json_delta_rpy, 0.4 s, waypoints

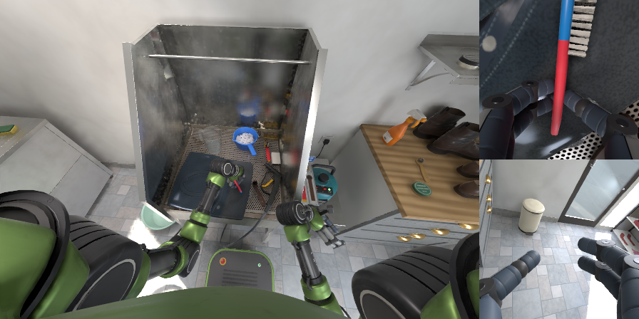R 242 -346 996, -41 -82 -40, -86 20 47, 41, tips 0 -30 145, 12 29 146, -12 28 146. L 500 58 845, 0 0 -100, 57 -82 0, 7, tips 0 12 145, 12 -12 147, -12 -12 146. Base. Head 5 55. Camera 104 6 1650, 57 5 -82, 9 -100 0

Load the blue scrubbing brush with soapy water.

{"right": {"rotation": {"roll": 0.4, "pitch": 0.0, "yaw": 0.4}, "thumb": {"thumb_x": 0.0, "thumb_y": 0.0, "thumb_z": -0.2}, "index": {"index_x": 0.0, "index_y": 0.3, "index_z": 0.4}, "middle": {"middle_x": 0.0, "middle_y": 0.4, "middle_z": 0.1}}, "left": {"position": {"x": 0.3, "y": 0.3, "z": 21.8}, "grip": 0.00, "thumb": {"thumb_x": 0.0, "thumb_y": -15.5, "thumb_z": -7.4}, "index": {"index_x": 0.0, "index_y": 12.8, "index_z": -5.8}, "middle": {"middle_x": 0.0, "middle_y": 11.8, "middle_z": -4.7}}, "base": {"forward": 0.0, "left": -0.6, "turn_left": 0.0}, "head": {"pan": -0.1, "tilt": 0.0}}
